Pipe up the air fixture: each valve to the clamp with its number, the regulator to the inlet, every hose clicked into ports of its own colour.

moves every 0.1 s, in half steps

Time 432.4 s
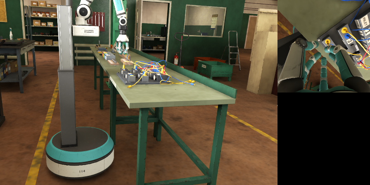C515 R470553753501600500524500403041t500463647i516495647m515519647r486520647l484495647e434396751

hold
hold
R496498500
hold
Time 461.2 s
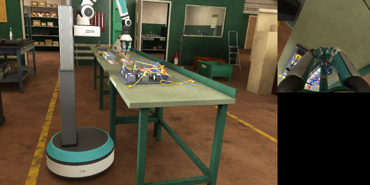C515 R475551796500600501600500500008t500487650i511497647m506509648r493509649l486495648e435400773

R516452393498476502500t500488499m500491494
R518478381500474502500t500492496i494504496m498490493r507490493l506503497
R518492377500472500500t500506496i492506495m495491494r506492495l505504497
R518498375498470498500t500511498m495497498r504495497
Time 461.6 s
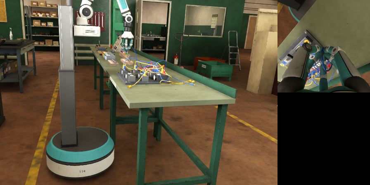C515 R479546771500600501598500521008t500480647i512495647m507504645r495505647l487495647e431395759

R518502375498468500500
R518502375498468500500t500515499m498502501
R519500373498468500500t500516497
R519500373498468500500t500519494
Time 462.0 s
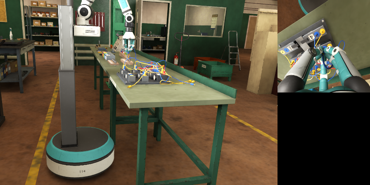C515 R483547747500600501591500541008t500486650i513497647m507508648r494508649l487497647e433395748

R518502375498468500500t500524488r505491494l504500498
R518500375498470500500t500524484r505488494
R518500375498472500500t500518486i494500497m495493496r506487493l503498499
R518502375498472500500t500508490i496499498m493487493r506484491l502499499
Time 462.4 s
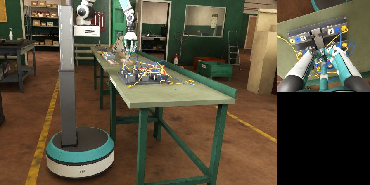C515 R488546717500600501578500562009t500493647i511501646m507513649r492514651l488497647e435398736

R518502375498476500500t500502492i498497500m491484491l500499500
R518506375498480500500
R517528383498484500500t500501501
R514552399498490500500t500504503i497502498m493490493r508489492l504503498
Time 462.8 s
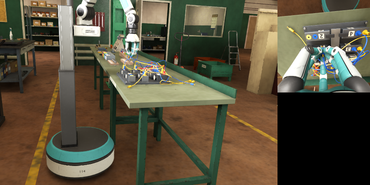C515 R492551692499600501569500573007t500485647i511496647m506507647r492508649l485494648e440404723

R510576431t500514499i498502499m493490493l505503497
R506586462t500515498m493491494l506503497
R502572486t500519493m492491494r507490494
R498546498t500521488l506501497
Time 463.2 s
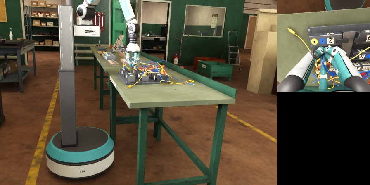C515 R493567684499600501568500573007t500488651i512497647m506509648r492510649l486496647e449415713

R496522502498500498500
R498506502
Rt500500495
Rt500494497
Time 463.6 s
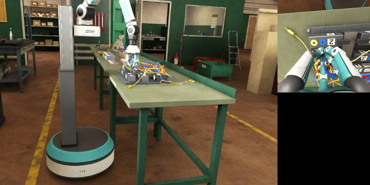C515 R493568684500600500568500573008t500487649i511497647m505509648r492509649l486496647e451417712

Rt500490498
Rt500500494r507490494l506504497
Rt500508493m493493494r506493495l506506496
Rt500519493i496501498m493495496r506496497l507506496
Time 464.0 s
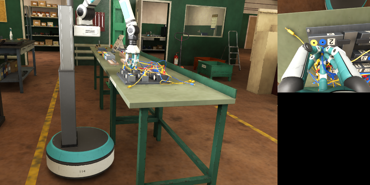C515 R493568684500600500568500573007t500482645i512496647m504505647r493505648l486495647e451417712

hold
hold
R498498502t500513494m492490493r507492495
Rm492488492l507500497
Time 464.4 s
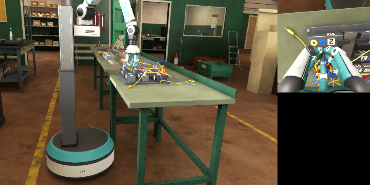C515 R493568684500600500568500573007t500487647i512497647m505508649r493509650l486499647e451417712

Rr507491494
Ri497501498
Ri497502498
hold
R492504501
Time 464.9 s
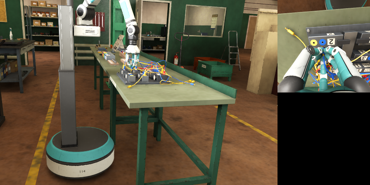C515 R493568684500600500568500573007t500486647i512497647m505508649r493508649l486498647e451417712

R482516500
R482522500
R492520501
R502516502
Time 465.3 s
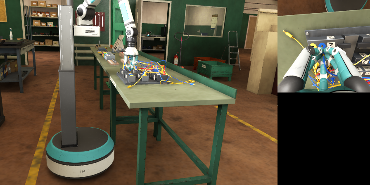C515 R491572684500600500568500573007t500486647i512497647m505508649r493508649l486498647e452419710

R504512502
R504508502
R504506500
R502506500
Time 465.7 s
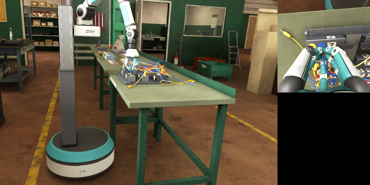C515 R492575684500600500568500573007t500486647i512497647m505508649r493508649l486498647e454422710

R500504502
R496502500504500496500
R492502497511500493500
R491502493515500490500
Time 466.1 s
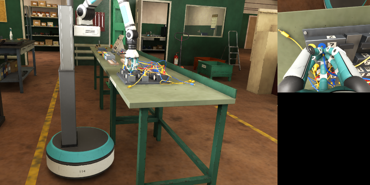C515 R492576684501600502568497573007t500487647i512497647m505508649r493509649l486498647e453422708

R491504493516500488500
R493508495513500489500
R494510497
R496510500502500498500
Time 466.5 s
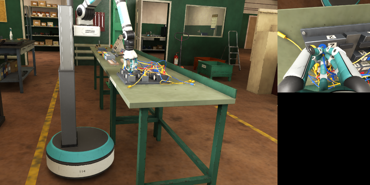C515 R491576683509599512567485572007t500487647i512498647m505508649r493509649l486499647e451423703

R498510504
hold
hold
hold
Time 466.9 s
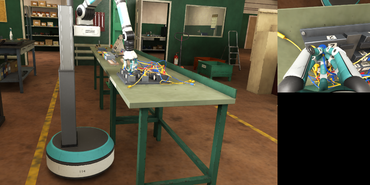C515 R491577683509599512567485572007t500487647i512498647m505508649r493509649l486499647e451424703

R498502500t500506497i498500499m496494496r504495497l503500498
R496502498t500501500i499500500m500499500r500499500l501500500
R496500500t500499500i501500500m500501500r500501500l499500500
R498496502m501501499l499499500
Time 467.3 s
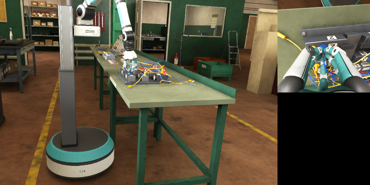C515 R491577683509599513567485572010t500486647i512498647m506510649r492510650l485499647e451424703

R500490502493500505500t500499500i501499500r500501499l499499500
R500484504487500511500t500499500i502499500m501501499r499501499l499499500
R500482504483500512500t500495500i505498500m502503500r497503499l496498500
R500482504483500510500t500494499m504505499r497505498l497497499
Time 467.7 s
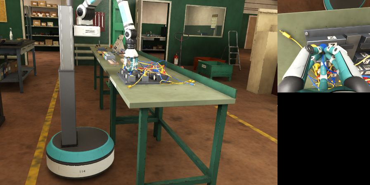C515 R491575683503600505568495573013t500484647i514497647m507511648r491511649l483498647e452421707

R500488502489500507500t500496499i503498500m504505499l499497499
Rt500500499m503503499
R498498500t500502500r500501499
hold
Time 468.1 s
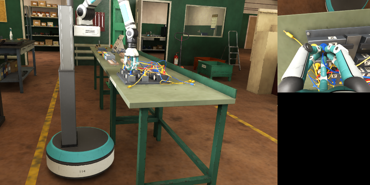C515 R491573683500600500568500573022t500481646i517495647m511515647r489515647l482495646e452420709

Rt500508501i494502500m496494500r504495500l506502500
Rt500509501r504495500
Rt500509500i494502500r504495500l506502500
Ri494502499m496494499r504495499l506502499
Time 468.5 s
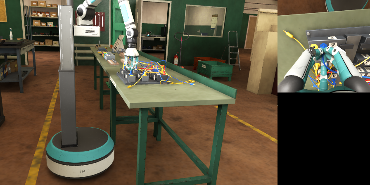C515 R491573683500600500568500573008t500489648i512497647m507510648r492511647l487496647e452420709

Rt500503499m497496499r503496499l506501499
Rr503496499l505501500
hold
Rr502497499l505501499
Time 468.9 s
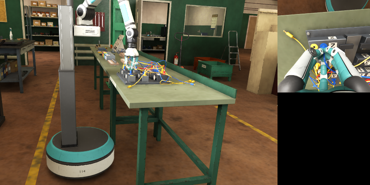C515 R491573683500600500568500573004t500490648i511497648m506509648r494508647l491497647e452420709

Rr503496498l506502498
Rt500502499i496501499m499496498r503495498
Ri494501498m498494497r504494497l506502497
Ri491501497m497493496r504494496l505502496
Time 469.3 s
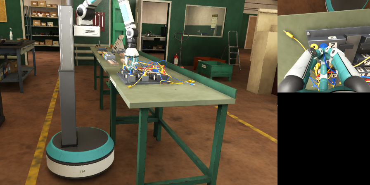C515 R491573683500600500568500573003t500490648i510497648m506508648r495507647l492497648e452420709

Ri490502495m496491494r504493495l503501497
Ri488503494m495491494r503495496l501501498
R498506500
R498514500
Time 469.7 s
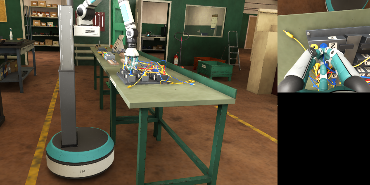C515 R491574683500600500568500573002t500490648i507496647m504506646r494506647l490496647e452421709

R498520502
R496528502i501502499m501501501r503500499
R496532504t500506497i503504499m503502502r505501499l507503497
R496536504t500507496i502502500m504503503r506501499l509503497
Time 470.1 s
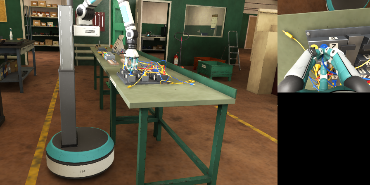C515 R491576683500600499568500573004t500490647i509498646m505507647r495509647l490498647e453422709

Rr507499498
Rt500507497m501499501r506496498l508501497
R498516504t500508497r504494498
R498510504
R498510504
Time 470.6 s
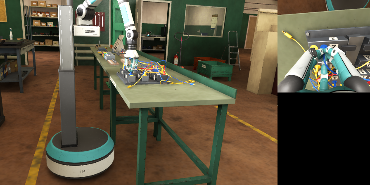C515 R491576682500600500568500573004t500491648i510498647m507508648r497509648l491498648e454423708

R496510504t500502498i499501499r497496498
Rt500503497r494496499l508501497
Rt500503496i500501500m501499501r492496499
Rt500492499i505498500m504505500r493503500l494498500
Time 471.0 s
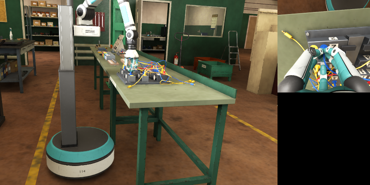C515 R491576683500600500568500573006t500490646i511498647m507508648r491508648l492498648e454422708

Rt500491500i506498501m504505501r497506501l494499501
Rt500490500i506498501m503506501r499507501l493499501
Rt500490499i506498500m503506500r499508500l492500501
Rt500490499i501500500m504506500r499506500l495500500
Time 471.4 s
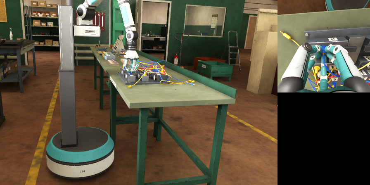C515 R491578683500600500568500573021t500480646i517496648m511513649r489515649l485497649e454423708

Rt500487500i499500499r498504499l499500499
Rt500486501m503504499r498502499l501499499
Rt500490501m501503499r498501499l502499499
Rt500495501r498501499
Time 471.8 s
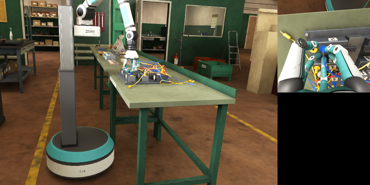C515 R491578683500600500568500573039t500463647i516496647m514518647r487519647l484496647e454423708

Rl501499499
hold
Rm500501499
hold
R498494500
R498476500
R498452500
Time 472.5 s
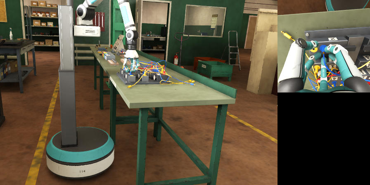C515 R491576683500600500568500573041t500463647i516496647m514519646r486519647l485495647e453422709

R497422494500498500500
R498404482498496502500
R504412452498494504500
R511434421498492504500
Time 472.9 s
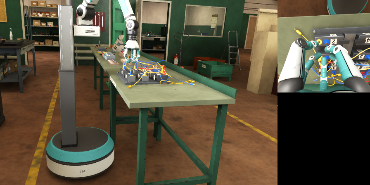C515 R491558678499600498566502575041t500463647i516496647m514520646r486519647l485495647e445412712

R516468399496490504500
R519500391496490504500
R515538401496490504500
R511568421496492504500
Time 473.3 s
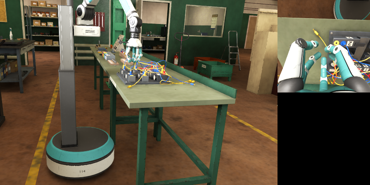C515 R495557655496600496560505580041t500463647i516496647m514520646r486519647l485495647e446419703

R507588455496494502500
R502592482496496500500
R500572498
R498546504
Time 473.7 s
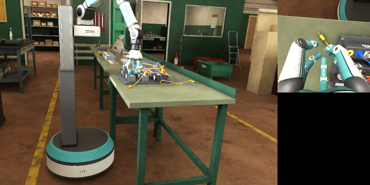C515 R496575648495600494557507582041t500463647i516496647m514520646r486519647l485495647e452433695

R498520504
R498504502
hold
hold
hold
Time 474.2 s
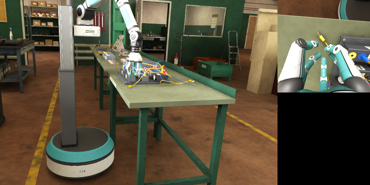C515 R496578648496600494557508581041t500463647i516496647m514520646r486519647l485495647e453435695

R492520499
R487544494500498500500
R483560492
R485564492500498500500
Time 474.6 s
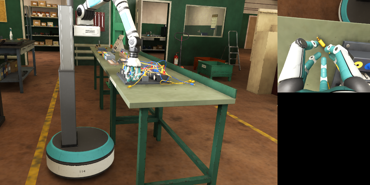C515 R494589647495600494557507582041t500463647i516496647m514520646r486519647l485495647e454441692

R488550497
R494532499
R496520502498500500500
R498516502
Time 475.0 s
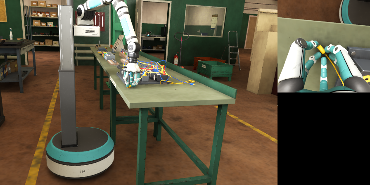C515 R493596647495600494556508582041t500463647i516496647m514520646r486519647l485495647e455448690

R498508502
Rt500502499
Rt500503499r498501501
Rt500504498m501500501r498502501
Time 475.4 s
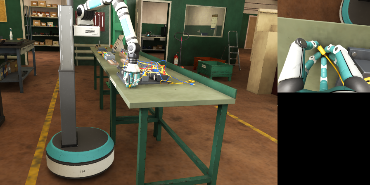C515 R493596647495600493556508582040t500464646i516496647m514520646r486519646l485495647e456449690

Rt500505498m502501501r497503501
Rr496503501
Rt500502500m503501502r496504502
Rt500499501m504501502
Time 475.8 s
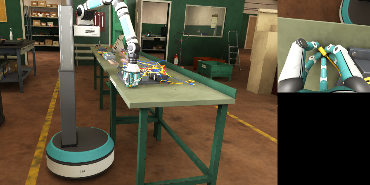C515 R493596646495600494556508582039t500467645i516496647m514519647r485520646l485495647e456449690

Rt500496502i496501499l504501499
Rt500494502m504502501
Rt500493502i496501499m504502501r499501501
Rt500494501i496501499m504503501r500500501l504502499
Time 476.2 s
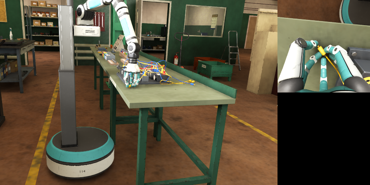C515 R493596646495600494556508582044t500461647i514496647m515519647r485520647l487496646e456449690

Rt500498500i496500499r501500501
Rt500502499m501504500r501499500
Rt500504499i495499498m499503500r502499500
hold
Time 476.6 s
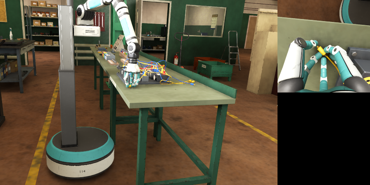C515 R493596646496600494556508582043t500461647i513496647m516521646r486519647l487497647e456449690

hold
Rt500503500m498498500r499501500
Rt500504499r498502500
Rt500505499m498497500r497503500
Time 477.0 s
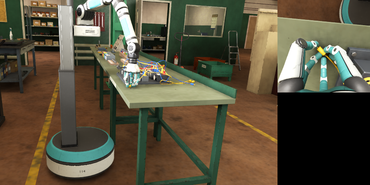C515 R493597647495600494556508582040t500464647i513495647m514520646r486519646l487497647e456449690

Rm498497500
R500496502500500498500m499498501r497503501
R500480502504500496500t500501499m500500501
R498464500509500495500t500500499m501501501r500501501l504499498
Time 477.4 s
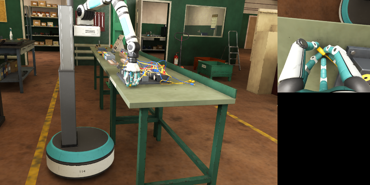C515 R493594647497600496556505582040t500466646i513495647m513518647r483522647l487498647e455448690

R496460500509500493500t500497500i497501498m501502500r501499500
R496466502507500495500t500496501r502498500
hold
hold
